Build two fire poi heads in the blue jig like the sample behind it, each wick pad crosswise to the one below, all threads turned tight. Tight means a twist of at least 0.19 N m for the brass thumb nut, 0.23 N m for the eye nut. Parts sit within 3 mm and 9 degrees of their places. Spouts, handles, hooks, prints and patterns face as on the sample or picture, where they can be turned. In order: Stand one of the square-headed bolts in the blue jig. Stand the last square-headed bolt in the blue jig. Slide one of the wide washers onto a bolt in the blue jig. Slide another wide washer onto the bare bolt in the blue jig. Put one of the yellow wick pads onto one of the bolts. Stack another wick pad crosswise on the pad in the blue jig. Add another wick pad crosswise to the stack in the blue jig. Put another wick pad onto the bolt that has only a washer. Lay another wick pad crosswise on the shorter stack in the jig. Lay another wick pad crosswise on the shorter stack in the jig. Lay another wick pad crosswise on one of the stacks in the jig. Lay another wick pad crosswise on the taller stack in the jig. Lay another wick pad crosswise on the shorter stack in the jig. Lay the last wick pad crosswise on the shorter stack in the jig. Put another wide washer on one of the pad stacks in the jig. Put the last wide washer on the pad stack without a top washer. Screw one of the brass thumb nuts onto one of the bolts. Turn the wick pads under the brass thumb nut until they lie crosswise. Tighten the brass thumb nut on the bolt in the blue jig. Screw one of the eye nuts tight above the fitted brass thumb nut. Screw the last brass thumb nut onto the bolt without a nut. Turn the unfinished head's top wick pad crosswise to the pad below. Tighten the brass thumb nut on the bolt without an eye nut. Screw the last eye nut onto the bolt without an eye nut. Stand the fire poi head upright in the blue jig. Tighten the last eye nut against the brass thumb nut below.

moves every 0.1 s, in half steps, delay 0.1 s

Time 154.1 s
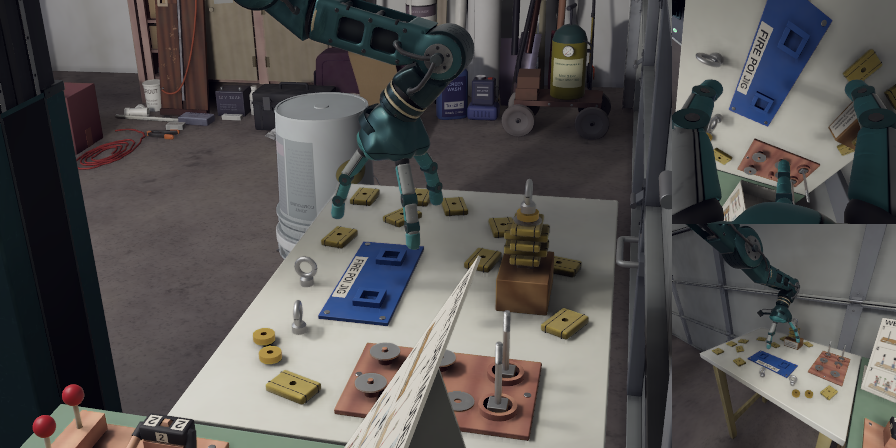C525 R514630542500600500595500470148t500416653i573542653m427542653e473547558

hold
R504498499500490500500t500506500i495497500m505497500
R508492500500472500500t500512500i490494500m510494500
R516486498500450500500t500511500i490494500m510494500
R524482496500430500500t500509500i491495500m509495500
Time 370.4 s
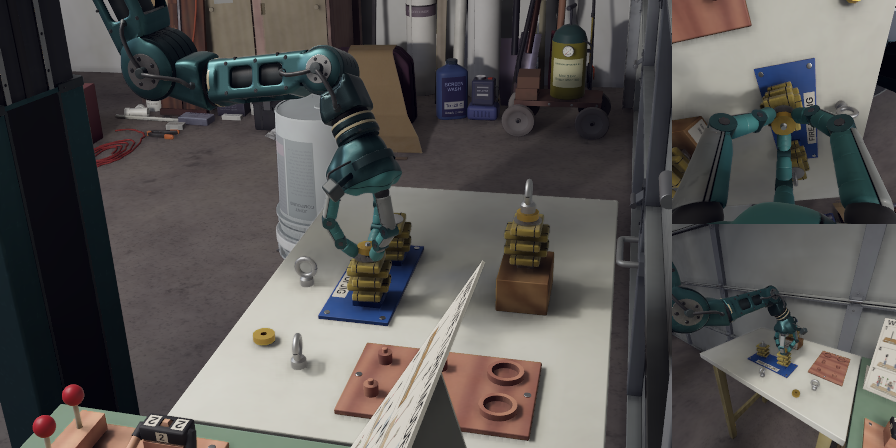C525 R503638533500600501451499587023t500480652i516509652m482510652e433580572

R501500502500612500500
R501500502500612500500
R502500499501612502500
R502500499501612502500
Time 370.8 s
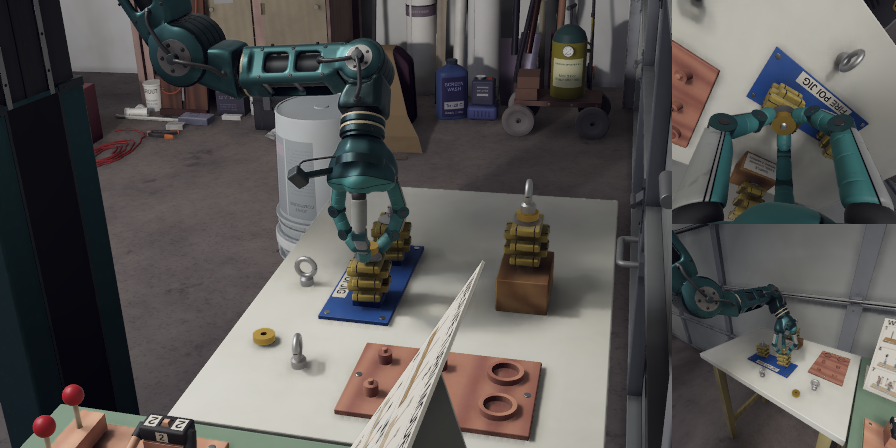C525 R503638534501600500527499596023t500480652i516509652m482510652e445574571

R502500499501612502500i487494494m513493494
R500500500500612500500i487495494m513493494
R500500500500612500500i487495494m513493494
R500500500502612499500i487495494m514493494
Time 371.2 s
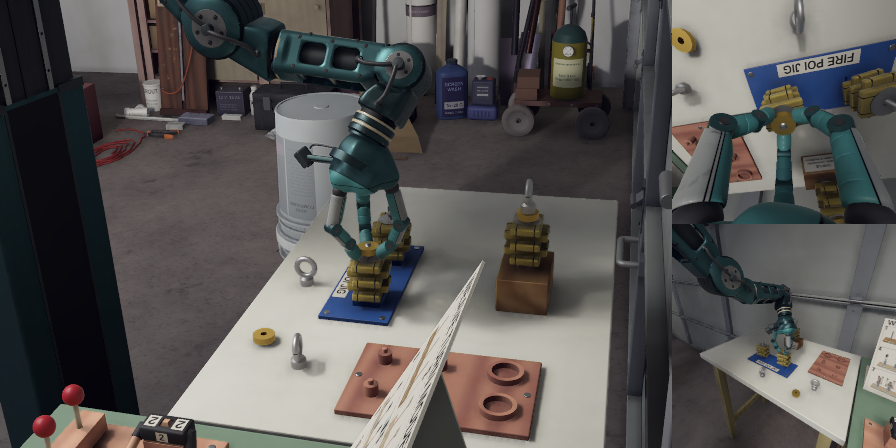C525 R503638534501600500593500537023t500480652i516509652m482510652e461560561

R500498500503612501500i487495494m514493494
R499498498501612502500i487495494m514494494
R499500498501612502500i487495494m514494494
R499500498500612500500i487495494m514494494
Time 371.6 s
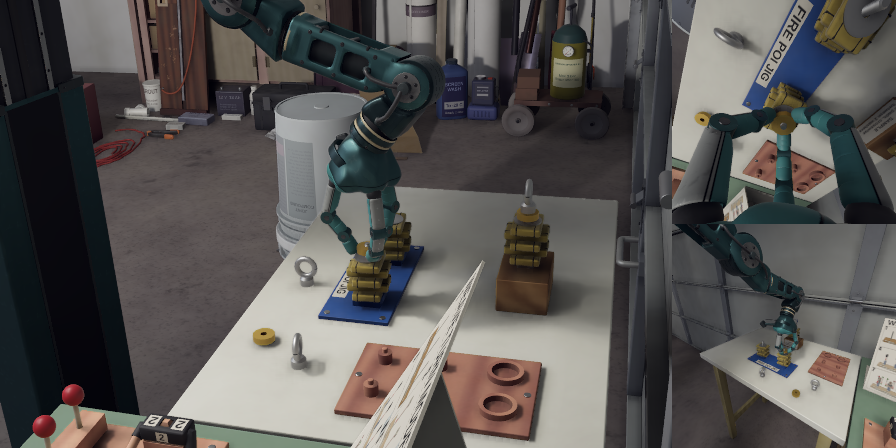C525 R503638533500600500590500457023t500480652i516509652m482510652e466550552

R498500501502612499500i487495494m514494494
R498500501502612499500i487496494m514494494
R498500501502612499500i487496494m514494493
R498500501500612500500i487496494m514494493
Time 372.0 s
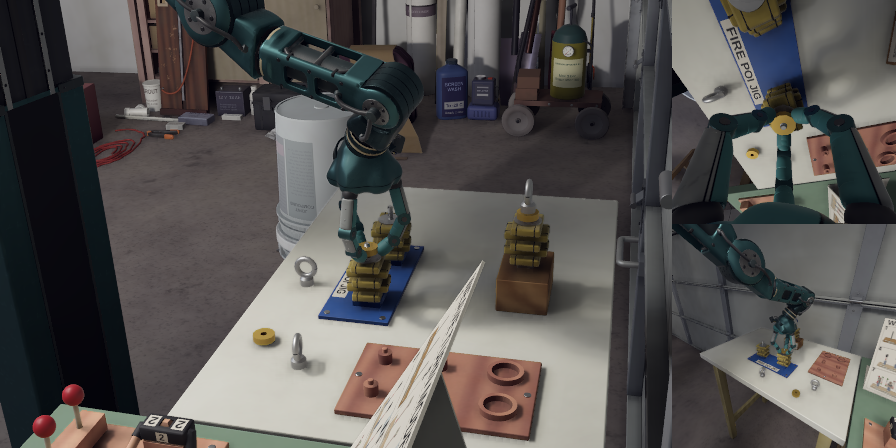C525 R503638533500600500540500408023t500480652i516509652m482510652e458558550

R498500501500612500500i487496494m514494493
R498500501500612500500i487496494m514494494
R498500501500612500500i486496494m514494494
R498500501500612500500i486496494m514494494
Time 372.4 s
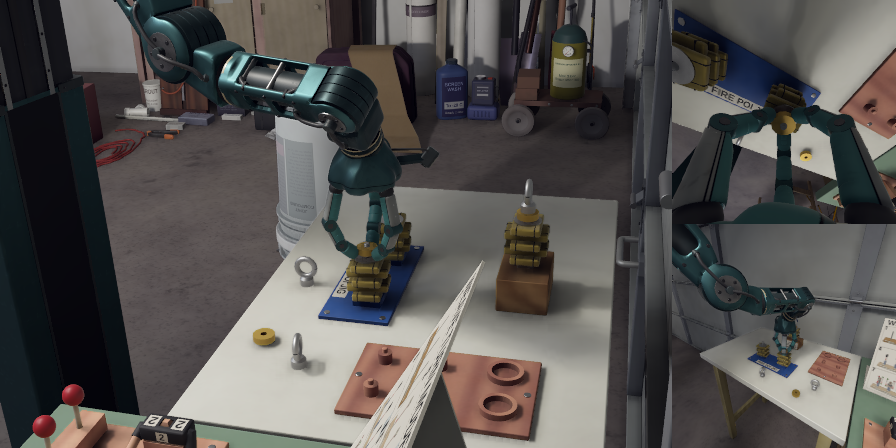C525 R503638533500600500460500408023t500480652i516509652m482510652e443571555

R498500501500612500500i486497494m514494493
R498500501500612500500i486497494m514494493
R499500503500612500500i486497494m514494493
R501500502499604498500i486497494m514494493
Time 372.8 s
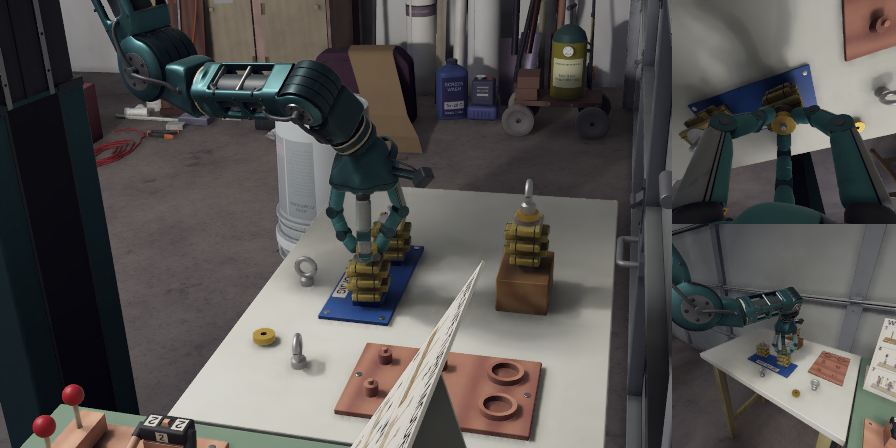C525 R503638533499600501406500467023t500480652i516509652m482510652e432579564

R500500500497588499500i486497494m515494493
R500500500498560501500i486497494m515494493
R502500499498530501500i486497494m515494493
Ri486497494m515494493
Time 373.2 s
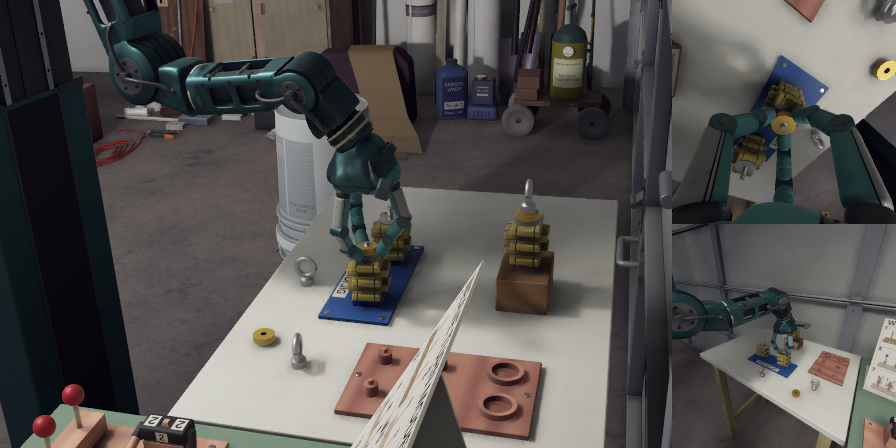C525 R503638533501600501405500531023t500480652i516509652m482510652e428581570

Ri486497494m515494493
Ri486497494m515494493
Ri486497494m515494493
Rt500508497i489497496m512495495
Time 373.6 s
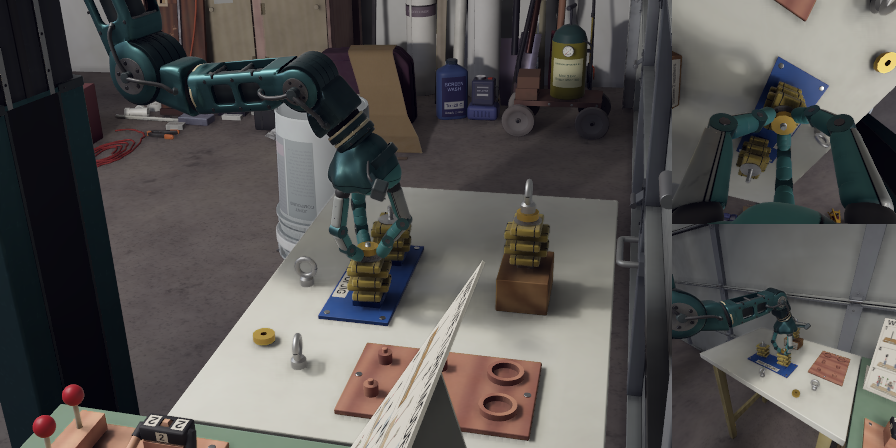C525 R503638533500600500405500532023t500480652i516509652m482510652e428581571

R498500501500498500500t500503499i496499498m505498498
R498500501500496500500t500499500i501500500m499500500
R498500501500490500500t500499500
R500500500500482500500t500498500i501501500m499501500
R500500500501450502500t500498500i502501500m498501500
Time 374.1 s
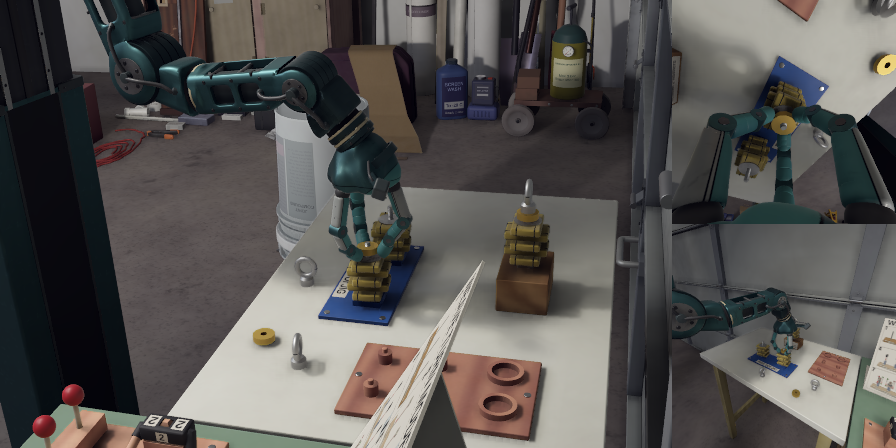C525 R503638533501600500404501529027t500478652i518510652m481511652e428581570

R498500501501418502500
R500500500500396500500
R502500499501388497500
R504498498501384497500
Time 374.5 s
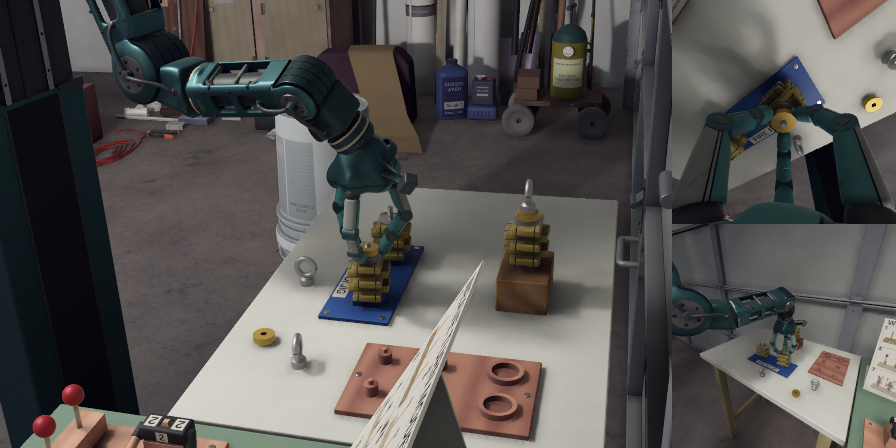C525 R503638534499600500403499477031t500476652i520511652m479512652e431579566

R501498497500384500500
R502500499500384500500
R502500499500386500500
R502498499500386500500
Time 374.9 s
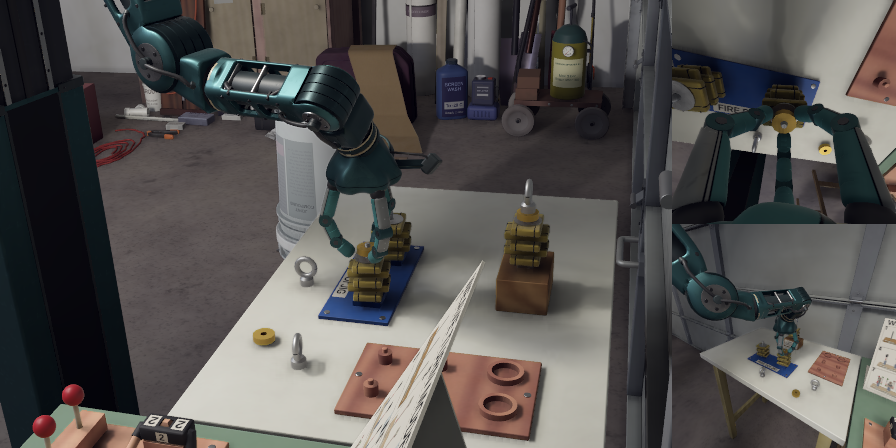C525 R503638533500600500452500412031t500476652i520512652m479512652e442572557

R500498500500384500500
R501498502500384500500t500499500i501501500
R501500502501386502500i502501500
R501500502501386502500
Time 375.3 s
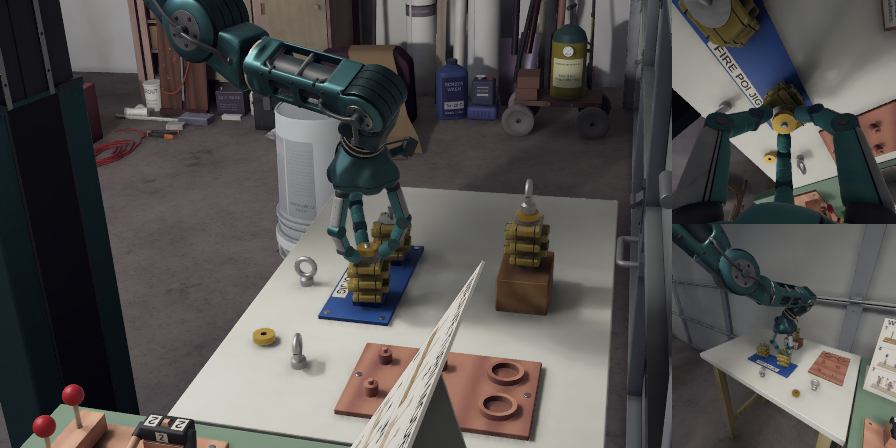C525 R503638533501600500534499406031t500476652i520512652m479512652e455560551

R501498502500384500500m499500500
R499500503500384500500
R499500503500384500500
R498500501500386500500
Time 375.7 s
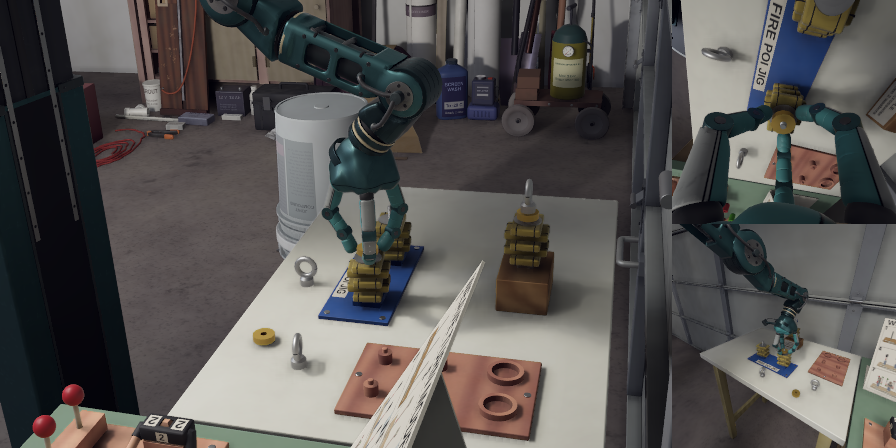C525 R503638533501600500593500463033t500475652i522513652m478512652e466551553

R498500501498386501500
R498500501497386499500
R499500503499384498500
R498500501500384500500
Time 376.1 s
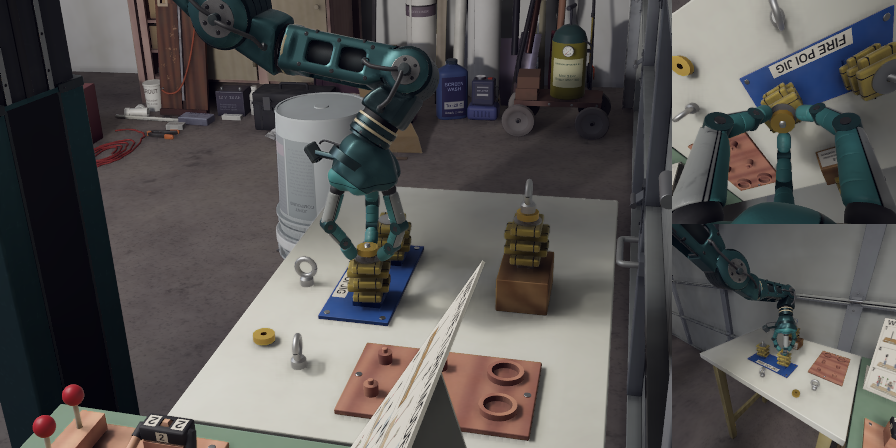C525 R503638533501600501585499553034t500475652i522513652m478513652e456566565

R498500501498384501500
R498502501498386501500
R498502501499386498500
R498500501499384498500
